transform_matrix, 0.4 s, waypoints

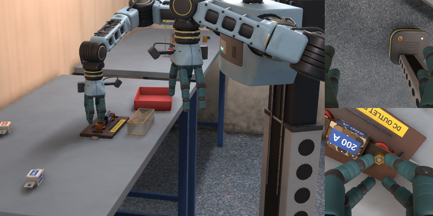R 523 -149 903, 0 0 -100, -7 100 0, 11, tips 18 -13 131, 19 14 132, -19 11 131, -19 -13 131. L 362 360 1106, 0 0 -100, 0 -100 0, 112, tips 19 66 131, 19 -66 131, -19 -66 131, -19 66 131. Base. Camera 709 1544 1466, -23 -93 -30, -97 24 0
right matrix: -0.998 -0.066 0.003 0.523 -0.066 0.998 -0.001 -0.149 -0.003 -0.002 -1.000 0.903; gripper: 0.011; thumb: 0.018 -0.013 0.131; index: 0.019 0.014 0.132; middle: -0.019 0.011 0.131; ring: -0.019 -0.013 0.131
left matrix: 1.000 0.000 -0.002 0.362 0.000 -1.000 0.000 0.360 -0.002 0.000 -1.000 1.106; gripper: 0.112; thumb: 0.019 0.066 0.131; index: 0.019 -0.066 0.131; middle: -0.019 -0.066 0.131; ring: -0.019 0.066 0.131
base: 0.000 0.000 0.000

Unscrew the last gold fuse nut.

right matrix: -0.674 -0.739 0.000 0.517 -0.739 0.674 -0.002 -0.136 0.001 -0.002 -1.000 0.903; gripper: 0.000; thumb: 0.018 -0.007 0.129; index: 0.019 0.003 0.127; middle: -0.019 0.003 0.127; ring: -0.019 -0.005 0.127
left matrix: 1.000 0.000 -0.001 0.362 0.000 -1.000 0.001 0.360 -0.001 -0.001 -1.000 1.106
